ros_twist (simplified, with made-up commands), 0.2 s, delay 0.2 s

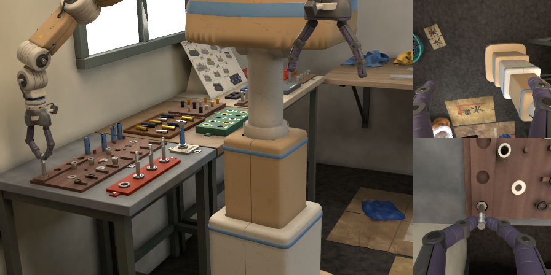R 273 -620 77, 0 0 -100, -8 100 0, 7, tips 0 -13 145, 0 10 146. L 294 284 415, 0 0 -100, 0 -100 0, 126, tips 0 75 146, 0 -74 147. Base. Camera 1383 713 641, -79 -53 -30, -54 84 -3

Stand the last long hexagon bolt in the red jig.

right_twist: {linear: {x: -0.001, y: 0.004, z: 0.043}, angular: {x: 0.00, y: 0.00, z: 0.00}}
right_gripper: {position: 0.000}
right_thumb: {thumb_x: 0.000, thumb_y: -0.013, thumb_z: 0.009}
right_index: {index_x: 0.000, index_y: 0.023, index_z: 0.013}
left_twist: {linear: {x: 0.000, y: 0.000, z: 0.000}, angular: {x: 0.00, y: 0.00, z: 0.00}}
left_gripper: {position: 0.126}
left_thumb: {thumb_x: 0.000, thumb_y: 0.000, thumb_z: 0.000}
left_index: {index_x: 0.000, index_y: 0.000, index_z: 0.000}
cmd_vel: {linear: {x: 0.000, y: 0.000}, angular: {z: 0.00}}
